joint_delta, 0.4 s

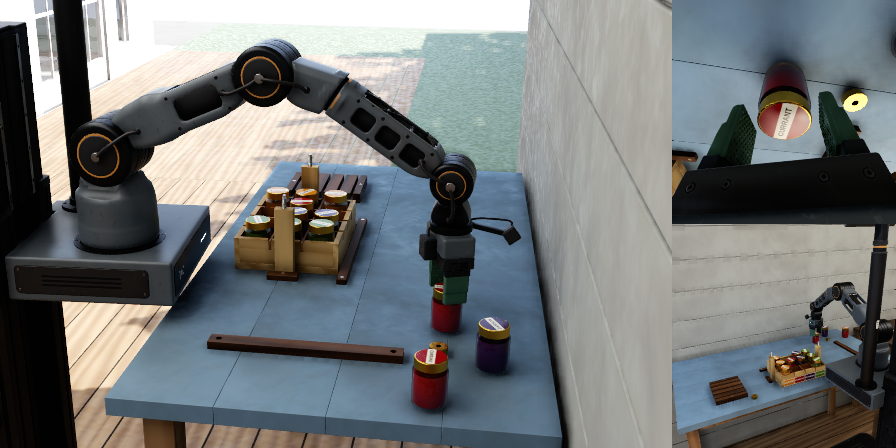R joints 8 56 67 0 56 -24, 636 -77 876, 0 0 -100, 28 -96 0, 63. Torso joints 513. Base. Camera 562 -1474 1492, -8 94 -34, 100 8 1

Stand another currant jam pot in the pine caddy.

R500501500500499500476 B500500500
